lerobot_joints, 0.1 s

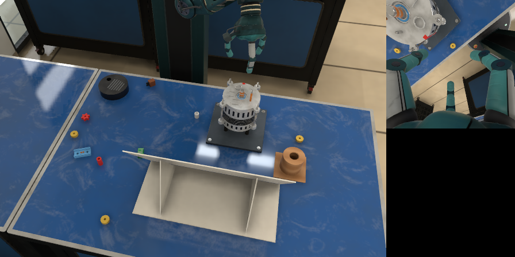R joints -67 14 119 -29 -101 -146, 275 330 207, 1 0 -100, -94 -34 -1, 95, tips 0 -59 153, 46 26 153, -49 28 153. Torso joints 776. Base. Camera 1214 387 981, -61 -16 -78, -24 97 -1
{"j1.pos": -67.4, "j2.pos": 13.7, "j3.pos": 118.6, "j4.pos": -29.2, "j5.pos": -101.0, "j6.pos": -146.5, "grip.pos": 64, "thumb_x.pos": 0.0, "thumb_y.pos": -58.7, "thumb_z.pos": 152.7, "index_x.pos": 45.7, "index_y.pos": 26.4, "index_z.pos": 152.6, "middle_x.pos": -48.7, "middle_y.pos": 28.1, "middle_z.pos": 152.7, "t1.pos": 775.9, "forward.pos": 0.0, "left.pos": 0.0, "turn_left.pos": 0.0}

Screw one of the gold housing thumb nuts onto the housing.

{"j1.pos": -69.2, "j2.pos": 8.4, "j3.pos": 113.3, "j4.pos": -28.6, "j5.pos": -92.3, "j6.pos": -141.1, "grip.pos": 52, "thumb_x.pos": 0.0, "thumb_y.pos": -51.7, "thumb_z.pos": 152.7, "index_x.pos": 35.7, "index_y.pos": 20.4, "index_z.pos": 152.6, "middle_x.pos": -38.7, "middle_y.pos": 22.1, "middle_z.pos": 152.7, "t1.pos": 775.9, "forward.pos": 0.0, "left.pos": 0.0, "turn_left.pos": 0.0}
